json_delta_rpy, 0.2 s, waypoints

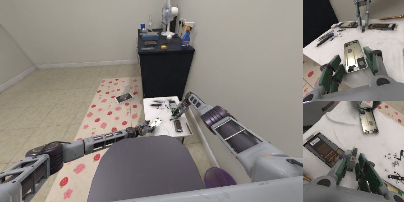R 649 -288 33, -16 52 -84, 95 30 0, 23. L 575 -56 33, 55 -67 -50, -77 -63 -1, 66. Camera 91 -25 793, 72 -6 -69, -10 -100 -2

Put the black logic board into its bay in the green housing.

{"right": {"position": {"x": -0.1, "y": -0.4, "z": -0.6}, "rotation": {"roll": -1.0, "pitch": -0.2, "yaw": 0.0}}, "left": {"position": {"x": 0.0, "y": -0.1, "z": -0.1}, "grip": 0.54}}
